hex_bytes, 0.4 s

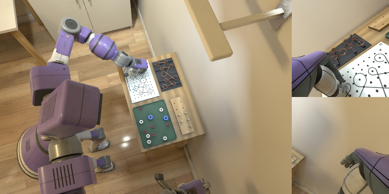R 157 896 -39, 0 100 0, 96 0 27, 96, tips 15 -12 123, 21 106 124, 4 106 125, -13 107 122. L -24 1253 597, 0 100 0, -96 0 -28, 0, tips 15 -37 124, 17 -55 125, 6 -44 64, -10 -42 56. Base. Camera 1298, 0 94 33, 100 0 0

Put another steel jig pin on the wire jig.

8008008008008008000008008008008008008008008008008008008008017FF84E800800800FE7800800800800800800800800800800800800800800800
